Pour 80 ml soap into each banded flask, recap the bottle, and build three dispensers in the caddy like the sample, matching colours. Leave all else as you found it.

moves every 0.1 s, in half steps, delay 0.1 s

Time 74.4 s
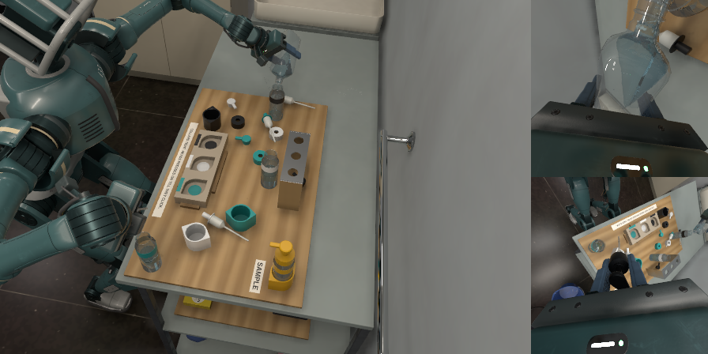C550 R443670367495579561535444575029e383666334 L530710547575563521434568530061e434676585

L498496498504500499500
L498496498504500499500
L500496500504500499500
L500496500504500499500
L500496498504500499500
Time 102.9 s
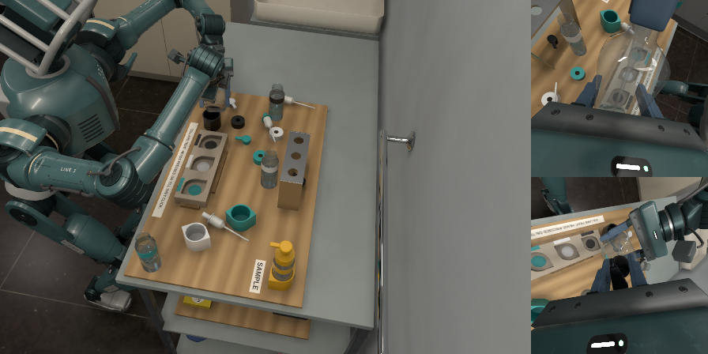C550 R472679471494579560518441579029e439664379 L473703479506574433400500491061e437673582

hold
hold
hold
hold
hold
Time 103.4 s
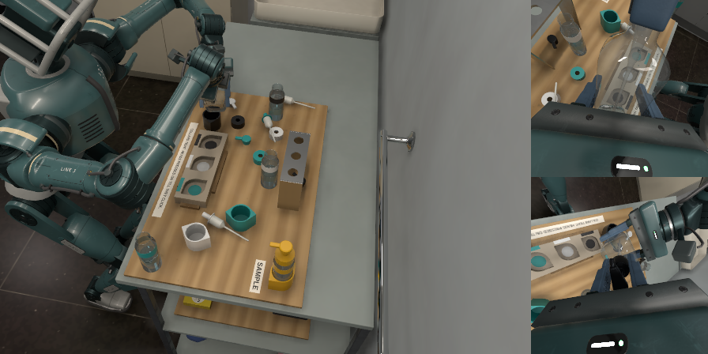C550 R472679471494579560518441579029e439664379 L473703479506574433400500491061e437673582

hold
hold
R500500502499520516500
R500500502498542533500
R498502500496560545500
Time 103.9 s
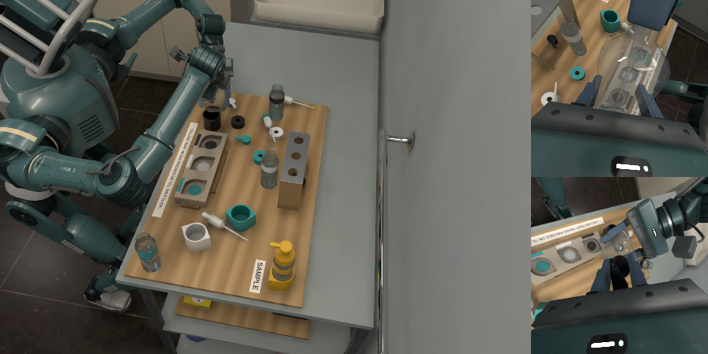C550 R472679472493579560536445576029e439663379 L473703479506574433400500491061e437673582

R498502500496572556500
R498502498495578562500
R498502498495580562500e487472494
R498502498495578562500
R496502499495576564500
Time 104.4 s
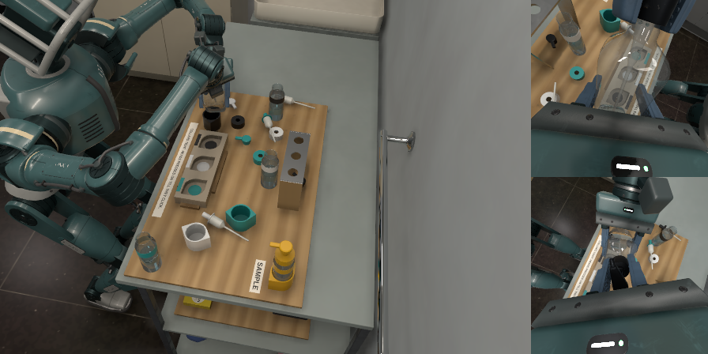C550 R472679471495579562595486526029e436657377 L472703479505574434400499491061e437672582

R496502499495576564500
R494502499493576564500e484468503
R494500499493576566500
R494500499495576566500
R494500499495576564500
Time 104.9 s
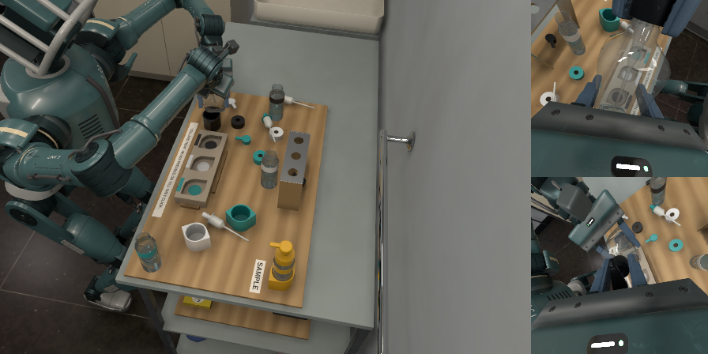C550 R472679471496579562580539455029e432649377 L472703479505575434400500492061e438672582

R492500499495576564500
R492500501495576566500e483466509
R492498501495576566500
R492498503497576563500
R492498503497576563500
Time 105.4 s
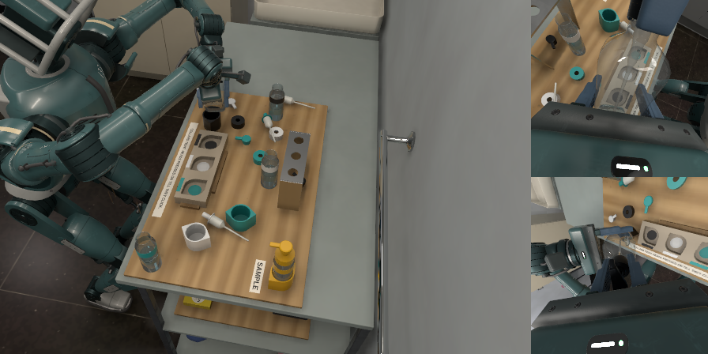C550 R472679471496579561500561421029e427640379 L472703479506575434400501492061e437672582

R492498503497576565500
R494498503497576563500
R494496503497578563500e480466524
R495496505497578563500
R497496505498568555500
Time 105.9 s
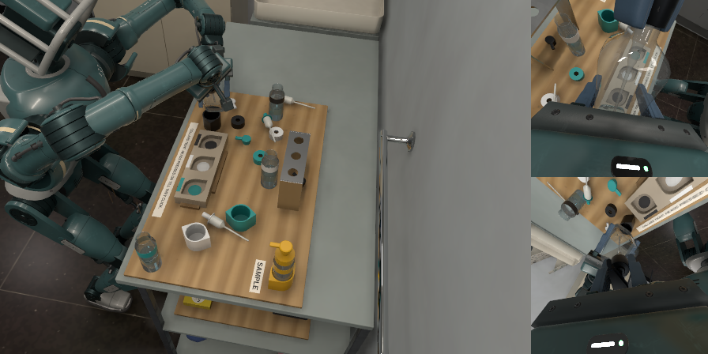C550 R471679472495579561421535449029e422632384 L472703479504574433400500494061e438673582

R498498500495552543500
R500500498496532525500
hold
hold
hold
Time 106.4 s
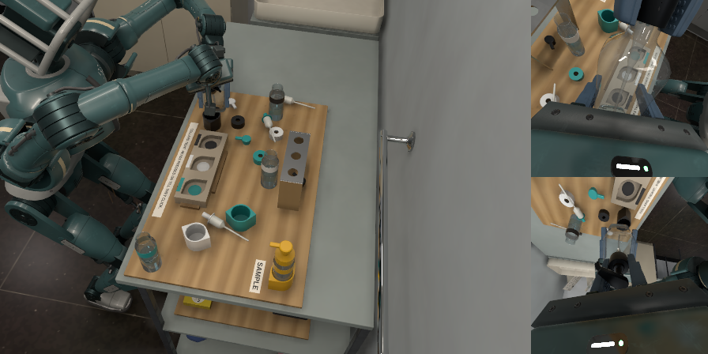C550 R471679472495578562406518470029e420630386 L472703479504574433400499493061e438673582

hold
hold
hold
hold
hold
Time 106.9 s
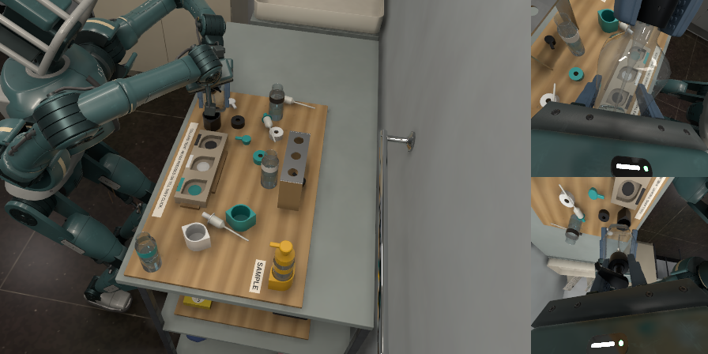C550 R471679472495578562406518470029e420630386 L472703479504574433400500493061e438673582

R498500498498502502540
R498500498498502502540
R500500498498500502540
R502500500498500502535
hold
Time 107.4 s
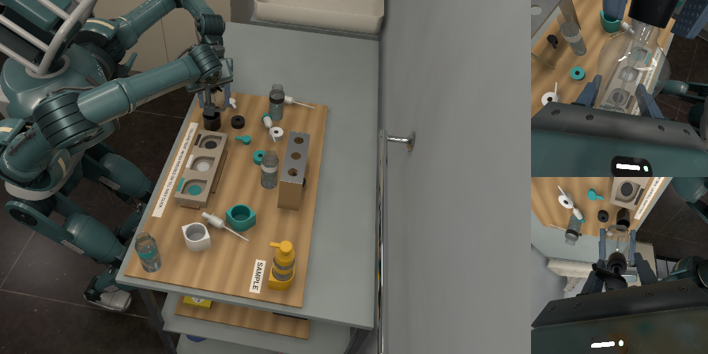C550 R471679472494579561406516471059e420630386 L473703479506574433400500491061e437672582

hold
hold
hold
R499496496
R500484488
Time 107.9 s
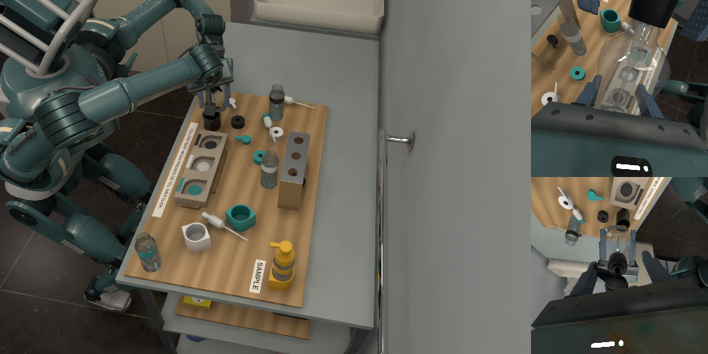C550 R471678472494579561406516471076e420630386 L473703479506574433400500491061e437672582

R502466475
R503448461
R503446447498496498494
R496460434493488493500
R487484423488480488500 L508500501500496500500
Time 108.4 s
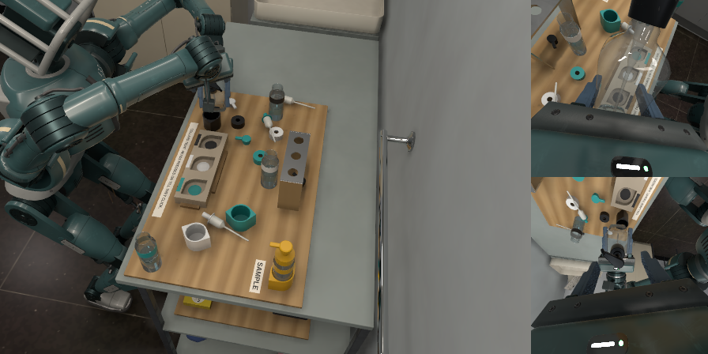C550 R471667460494580559407517467070e416628381 L473703479506574433400500491061e437673582

R476508411483470483500 L527498501502490502500
R471524402478462477500e465502453 L549496504505480503500
R470530398475460476500e461502452 L576498505507468505500e521478478
R470530400476460478500e461508452 L593498508509460506500e525472469
R472530399476458480500e463512452 L599496509509456505500
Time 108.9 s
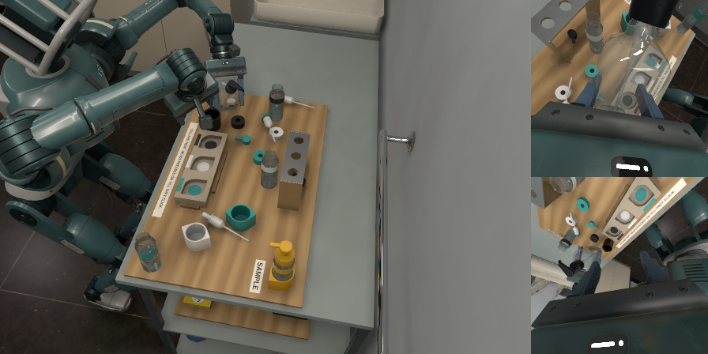C550 R464672434494591541428525435070e406629368 L488703480517578440405497469061e442669577

R472530397476458482500e463516452 L598498513509456505500
R470528400477456484500 L596500518509456503500
R468528400475456486500 L595504520508456501500
R470528400476456490500e471536450 L593506520508456499500
R470528400474456490500e473544448 L591504523508456497500
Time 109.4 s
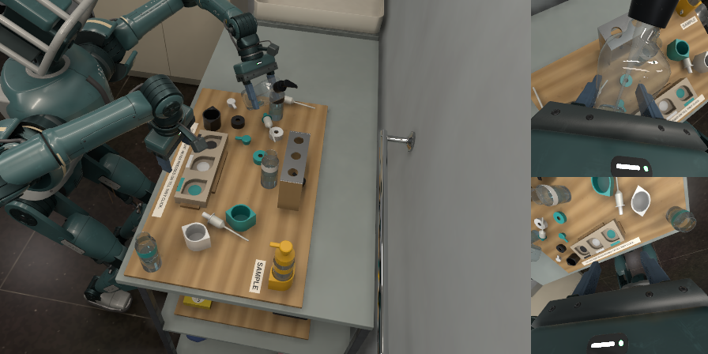C550 R456680406496598518464516408070e397636354 L515704485536583457425498434061e449663567

R472528397474454490500e465540453 L590506527507456495500
R474524407476458492500 L588508529507456493500
R480518430483468495500 L587508531506456491500
R488512455489480496500 L585510532506458489500
R494506479494490499500 L581512533505458485500
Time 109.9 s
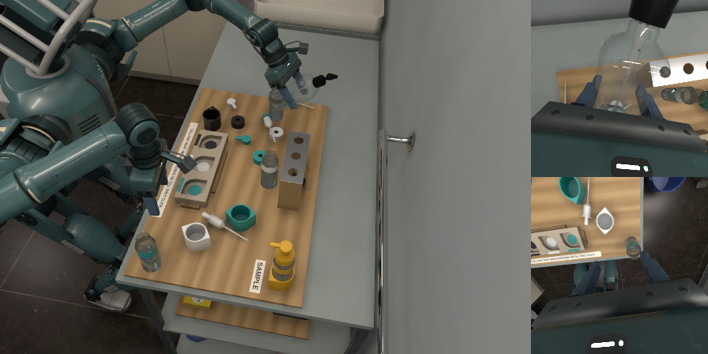C550 R450686385501600500497500400070e388645344 L538706493554582481457507410061e456661556

R499500496498498500500 L579512535505458483500
R500500502 L577512535505460481500
L575510534504462479500
R500500500 L571508532504462475500
L566508531503464473500
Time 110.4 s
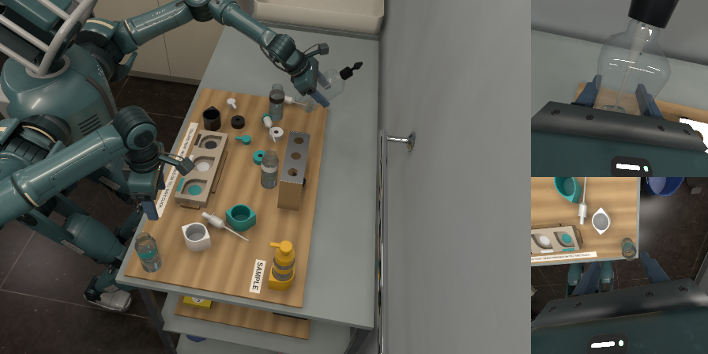C550 R450686384501600499498499400070e388646344 L559709502570571507495515401061e461663544

L564506529501466469500
L561504526500470467500
L557502523500472465500
L552500517500474464500
L547496514499476462500
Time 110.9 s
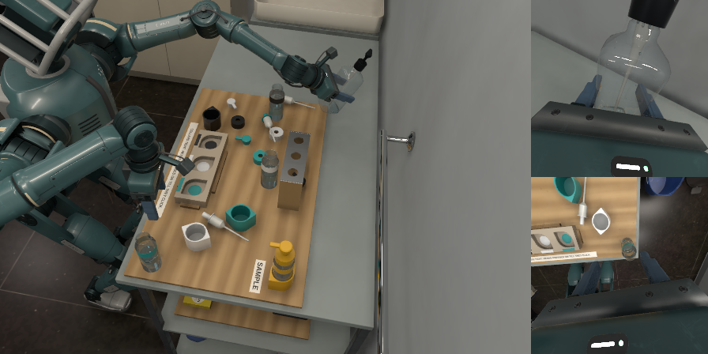C550 R450686384501600499498499400070e388646344 L575709509583547529526512404061e466670531

L542492509499480462500
L535488502499484462500
L526488499500488465500
L516492499500492476500
L510496498500496486500
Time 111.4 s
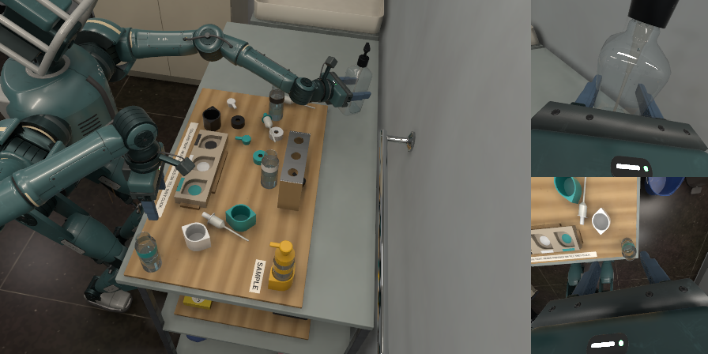C550 R450686384501600499498499400070e388646344 L583707510589520541541501409061e468679519

hold
L500500500500500498500
hold
hold
hold
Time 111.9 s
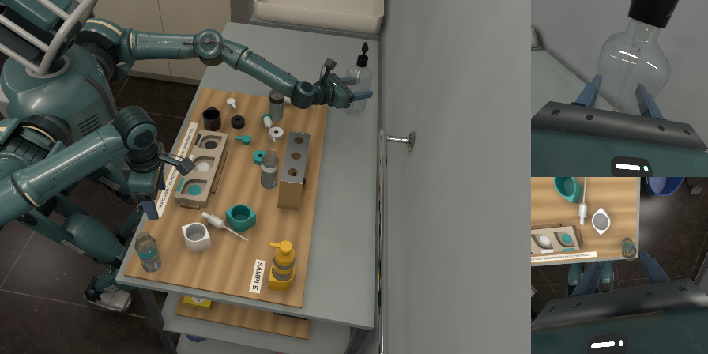C550 R450686384501600499498499400070e388646344 L584706510590517541542499409061e468681518

hold
hold
hold
hold
hold
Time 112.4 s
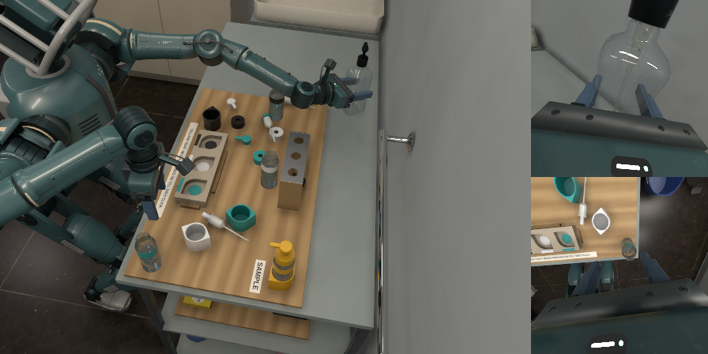C550 R450686384501600499498499400070e388646344 L584706510590518541542499409061e468680518

hold
hold
hold
hold
hold
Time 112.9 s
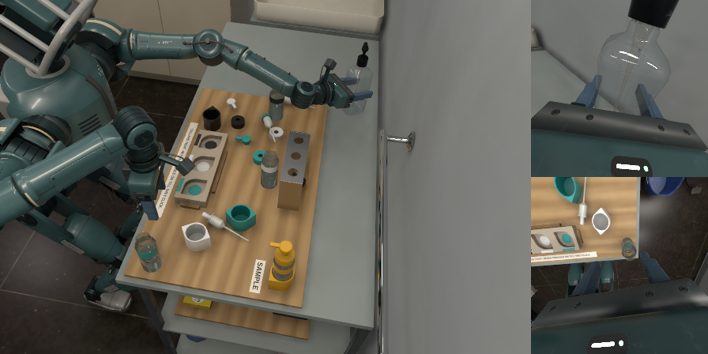C550 R450686384501600499498499400070e388646344 L584706510590518541542499409061e468680518

hold
R500502500 L500502500
R500512500e498510500 L500512500e499508496
R500528500e498526500 L500528498e499526496
R500544500e500540500 L500542498e500540498
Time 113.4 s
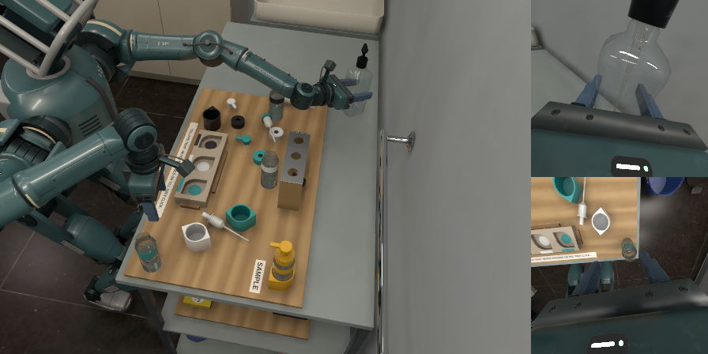C550 R450689384501600499498499400070e388648344 L584709510590518541542499409061e468683517

R500552500e500546498 L500552500e500548498
R500548500e500546498 L500548500e500546498
R500542500e500542500 L500542500e500542500
R500542500e500542500 L500540500e500542500
R500536500e500540502 L500536500e500538500
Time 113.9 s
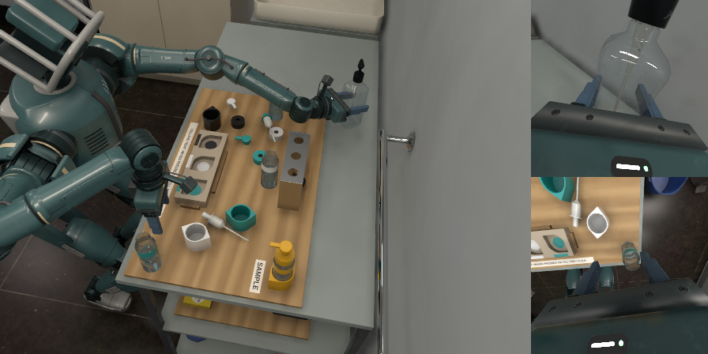C550 R450702384501600499498499400070e388660344 L584722510590518541542499409061e468695517

R500522500e500530502 L500522500e500528502
hold
hold
hold
hold
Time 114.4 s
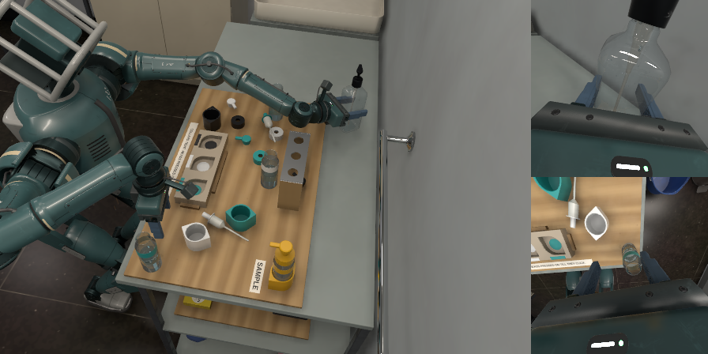C550 R450705384501600499498499400070e388664344 L584725510590518541542499409061e468699517

hold
hold
hold
L500508500
L500518498502502500500
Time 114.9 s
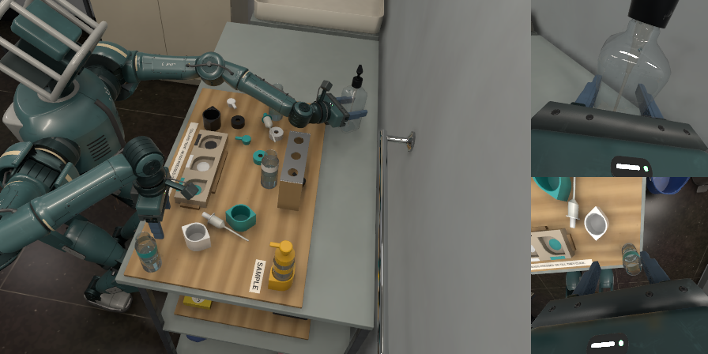C550 R450705384501600499498499400070e388664344 L584725510589518541542499409061e468699517

L500524498
L498524500
L500518500500502500500
L500514500
L500508500
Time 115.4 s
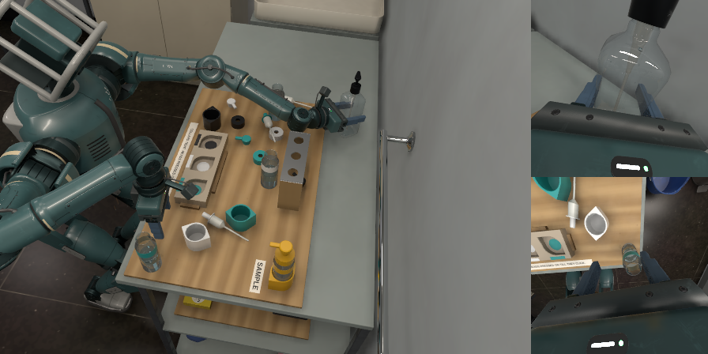C550 R450705384501600499498499400070e388664344 L584731510590517540540500408061e468702517

hold
R500500500
hold
hold
hold
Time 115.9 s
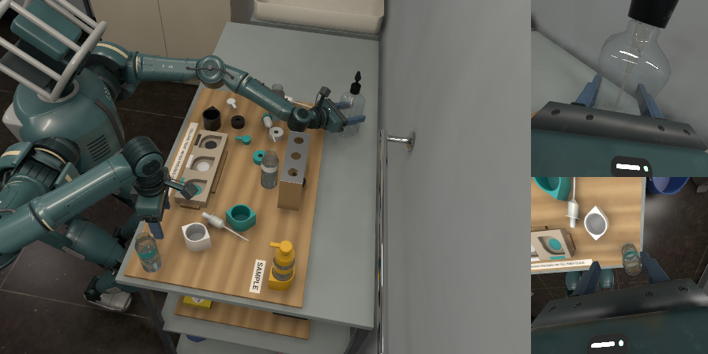C550 R450705384501600499498499400070e388664344 L584731510590517540540500408061e468702517

hold
hold
hold
hold
hold
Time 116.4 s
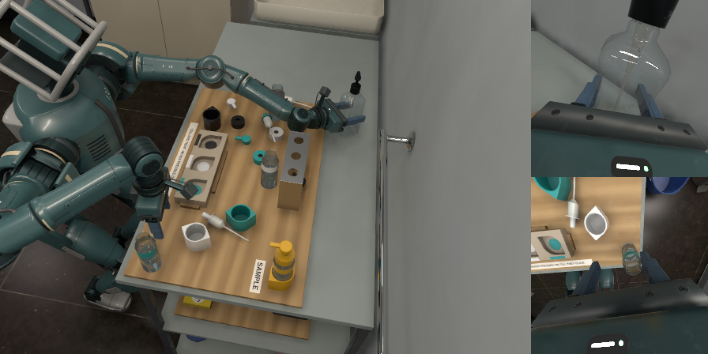C550 R450705384501600499498499400070e388664344 L584731510590517540540500408061e468702517

hold
hold
hold
hold
hold
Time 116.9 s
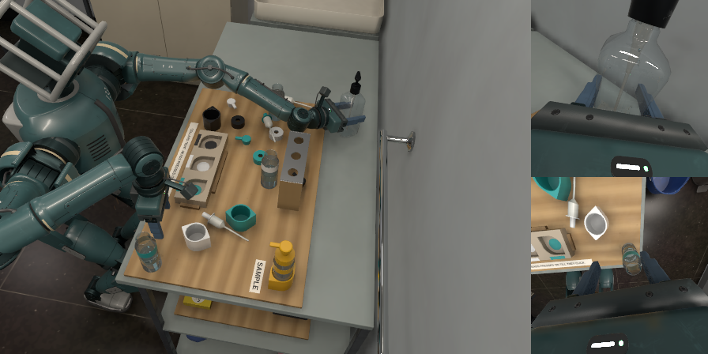C550 R450705384501600499498499400070e388664344 L584731510590517540540500408061e468702517

hold
hold
hold
hold
hold
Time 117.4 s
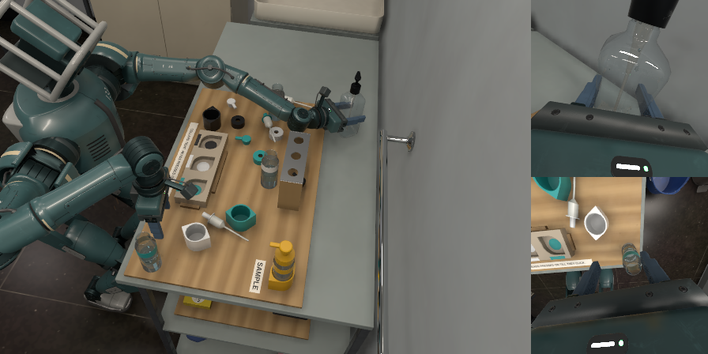C550 R450705384501600499498499400070e388664344 L584731510590517540540500408061e468702517

hold
hold
hold
hold
hold
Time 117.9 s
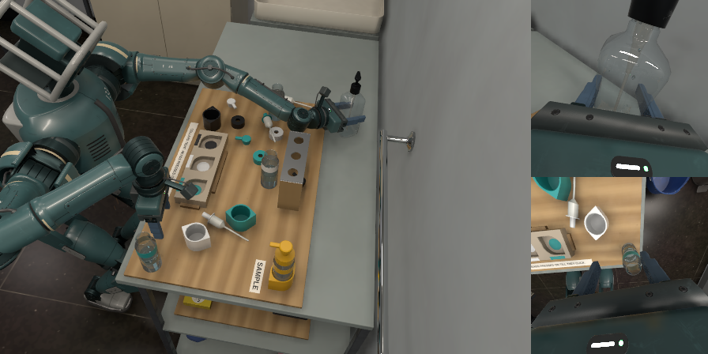C550 R450705384501600499498499400070e388664344 L584731510590517540540500408061e468702517

hold
hold
hold
hold
hold
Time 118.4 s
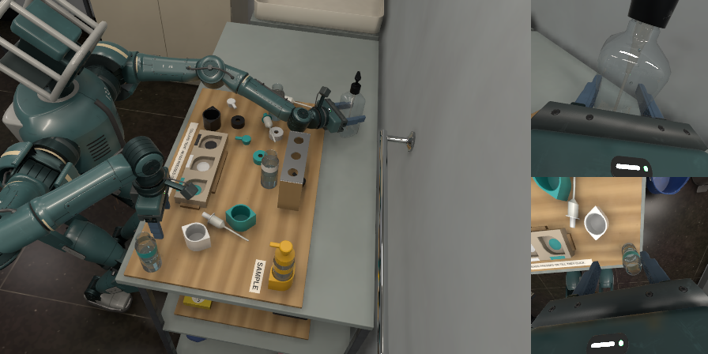C550 R450705384501600499498499400070e388664344 L584731510590517540540500408061e468702517

hold
hold
hold
hold
hold
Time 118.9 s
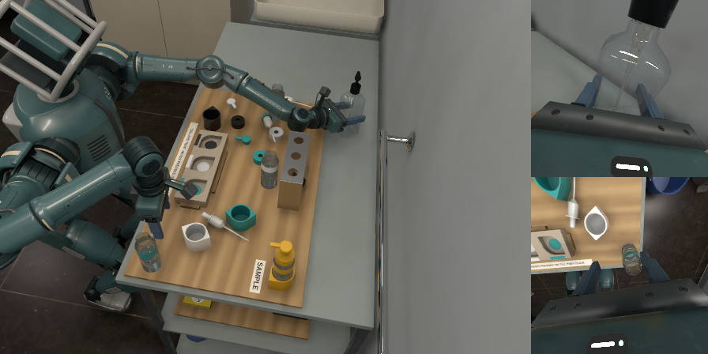C550 R450705384501600499498499400070e388664344 L584731510590517540540500408061e468702517

hold
hold
hold
hold
L500506500500500500540
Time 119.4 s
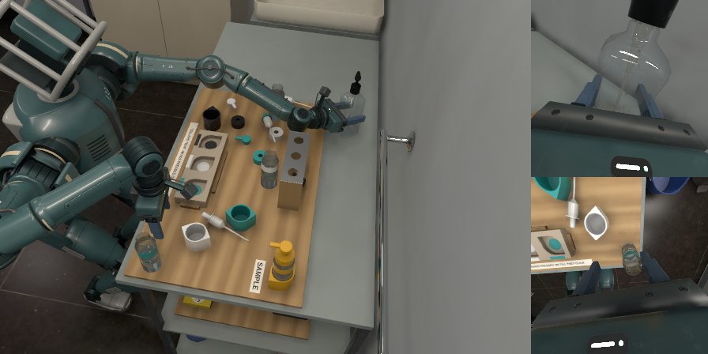C550 R450705384501600499498499400070e388664344 L584731510590517540540500408061e468702517

L500506500500500500540
L500506500500500500540
L500498498500500500534
hold
hold
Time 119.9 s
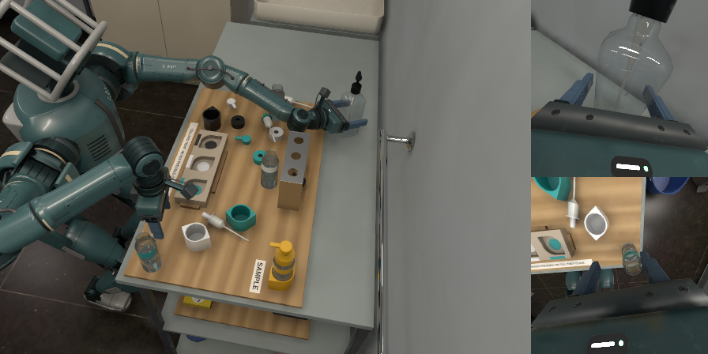C550 R450705384501600499498499400070e388664344 L584731509590517540540500408097e468702517

hold
hold
L500496500
L496484499
L489470496
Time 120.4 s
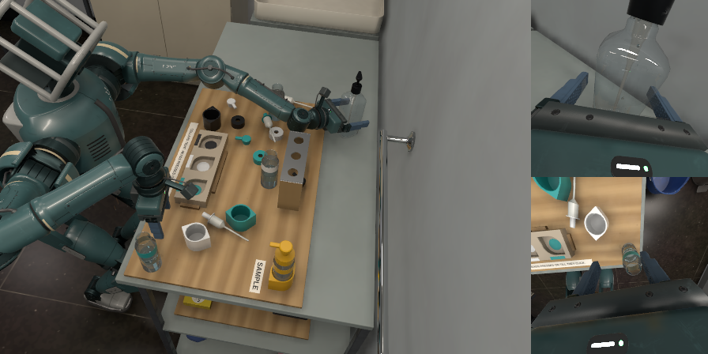C550 R450705384501600499498499400070e388664344 L583730509590517540540500408104e468701518

L478452492
L467438485
L454432482
L445434477
L436440473e481434528
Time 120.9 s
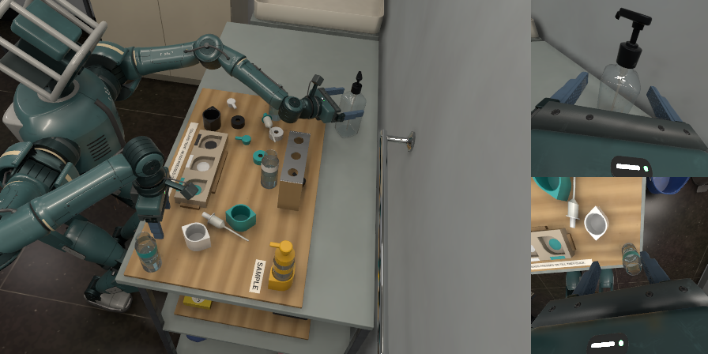C550 R450705384501600499498499400070e388664344 L573714505590517540540500408104e466686527

L428448474503502506466
L422462485507504517500
L416476498511508529500
L409492514518514544500
L403504525522518557500e454448571
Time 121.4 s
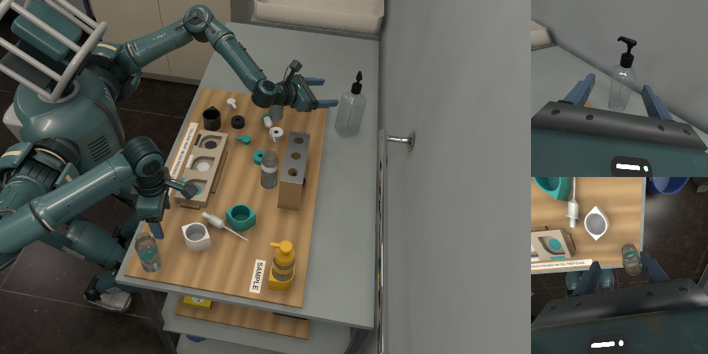C550 R450705384501600499498499400070e388664344 L551705503588532536533515407073e458670540

L402508531523522561500e451456567
L400508530521524561500e453468565
L400508530519528560500e454480563
L400508530516532558500e454488563
L396506530514534558500e456496561
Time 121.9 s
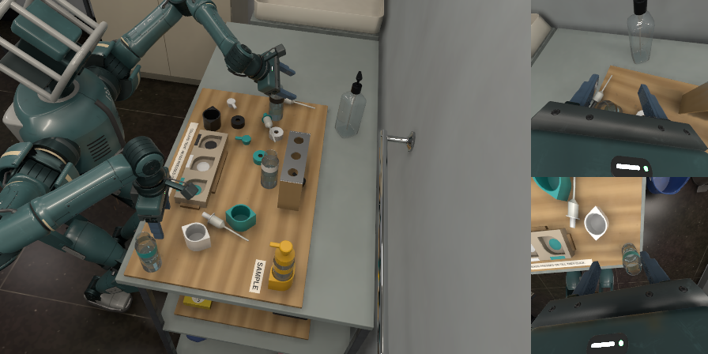C550 R450705384501600499498499400070e388664344 L524707511568569526494541409070e445662558

L396504530510538557500e459504558
L395504529508540556500e461510556
L395504529505542554500e464516551
L395502529501546553500e464522551
L395500529497546551500e466526549
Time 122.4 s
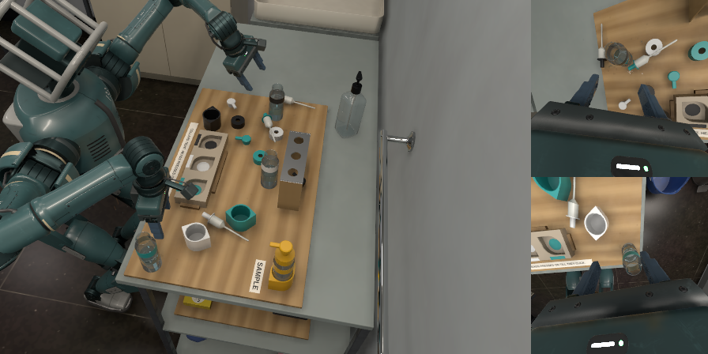C550 R450705384501600499498499400070e388664344 L496707518534593512443531424070e434665572

L395500529495546550500e469528544
L399498528494546546500e474528537
L421498522494536536500e480522526
L448498515494524525500
L475500506498512514500
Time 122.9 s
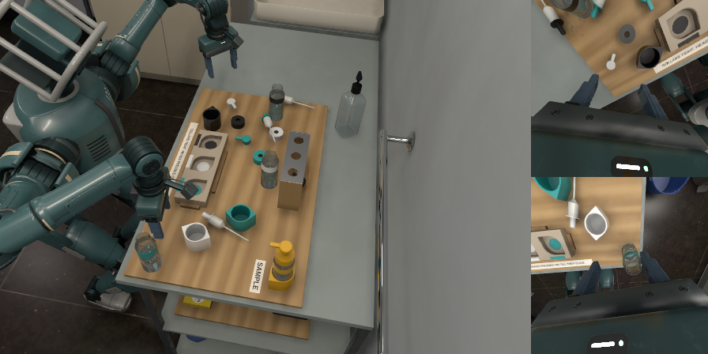C550 R450705384501600499498499400070e388664344 L473707525503600500414502449070e428672581

L492500501
L500500500500500502500
hold
R500498500 L500498500
R500488500e500486500 L500488500e500488500
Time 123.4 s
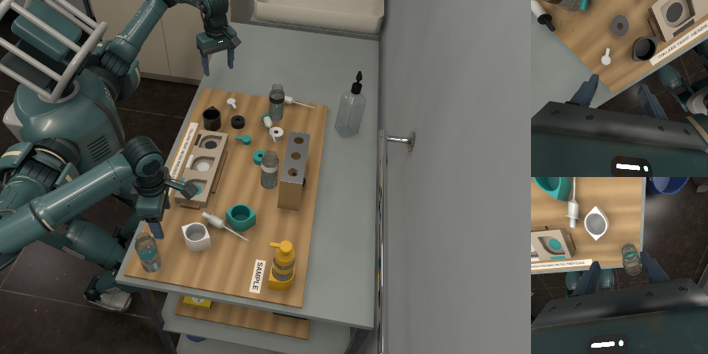C550 R450705384501600499498499400070e388664344 L472707525500600500413500450070e428672581

R500472500e500470500 L500472500e500470500
R500458500e500458500 L500458500e500458500
R500448500e500454502 L500448500e500454498
R500448500e500454502 L500448500e500454498
R498454500e500458500 L500454500e500456500
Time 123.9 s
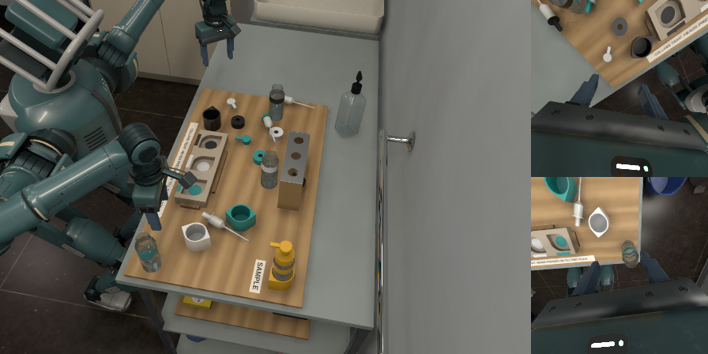C550 R450693384501600499498499400070e388654344 L472695525500600500413500450070e428661581

R500460500e500458500 L500458500e500458500
R500468500e500460500 L500466500e500462502
R500480500e500470498 L500482500e499472504
R500494500
hold
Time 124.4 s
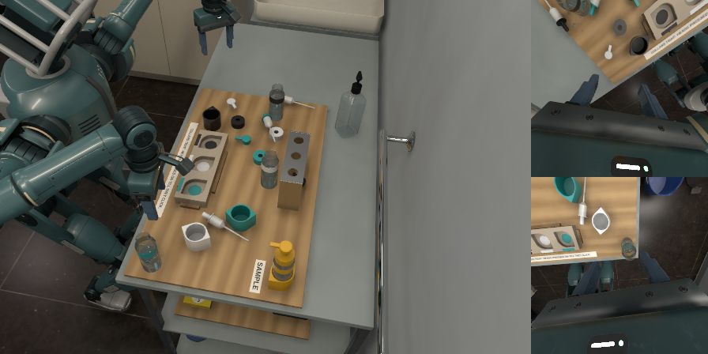C550 R450686384501600499498499400070e388645344 L472688525500600500413500450070e428653581

hold
hold
L500500498500502500504
L499516492500512500500
L495538483500526500500
